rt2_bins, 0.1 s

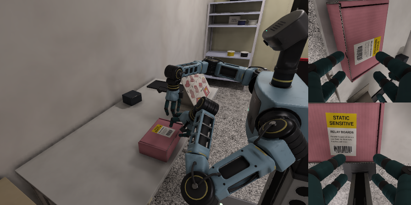R 480 -57 1006, 1 1 -100, -9 -100 -1, 41, tips 19 -29 131, 19 28 131, -19 28 131, -19 -28 131. L 421 50 985, 58 -26 -77, 78 -12 62, 47, tips 19 32 131, 19 -31 131, -19 -32 131, -19 31 131. Base. Camera 252 714 1501, 35 -81 -48, -93 -38 -5

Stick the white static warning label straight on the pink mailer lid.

0 128 126 128 128 128 128 154 128 128 128 128 128 128 128 128 128 128 128 128 128 128 128 128 128 128 146 128 128 128 128 128 128 128 128 128 128 128 128 128 128 128
